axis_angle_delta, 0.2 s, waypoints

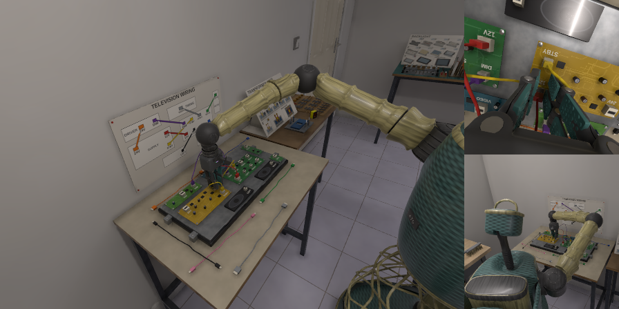R 846 -171 79, -1 -2 -100, 44 90 -2, 17. Base. Camera 584 549 718, 20 -81 -55, -98 -20 -7

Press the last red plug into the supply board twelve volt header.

position: -0.1 -0.1 -1.1; rotation: 0.99 -0.14 0.04 2.1; gripper: 0.8
base: 0.0 0.0 0.0
